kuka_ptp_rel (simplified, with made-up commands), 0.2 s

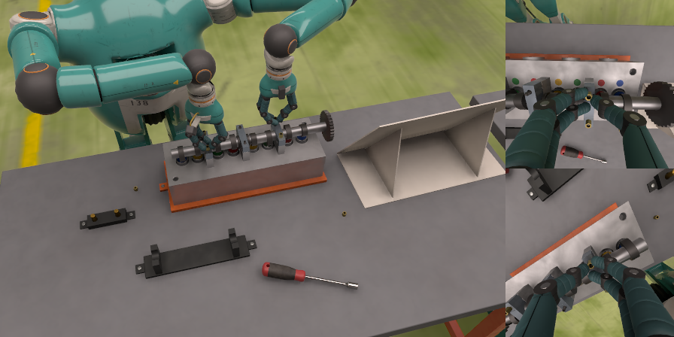R joints 115 28 -80 95 105 -84 -141, 377 77 174, 0 0 -100, -62 -78 0, 0, tips 0 -9 146, 12 10 147, -12 5 146. L joints 79 85 -53 127 -78 94 141, 361 267 173, 0 0 -100, 19 98 0, 0, tips 0 9 145, 12 -11 147, -12 -6 145. Torso joints 470. Base. Camera 1097 -94 991, -58 23 -78, 38 92 -1

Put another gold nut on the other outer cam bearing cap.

R: PTP_REL {A1 1.04, A2 -0.34, A3 -2.18, A4 -1.00, A5 1.54, A6 1.61, A7 23.13}
R: SET_index({index_x 0.0, index_y -1.2, index_z -0.1})
L: PTP_REL {A1 -1.63, A2 -0.51, A3 1.24, A4 0.43, A5 -0.75, A6 -0.12, A7 -22.96}
L: GRIP(0.0)
L: SET_thumb({thumb_x 0.0, thumb_y -1.1, thumb_z -0.1})
SET_torso({t1 1.8})
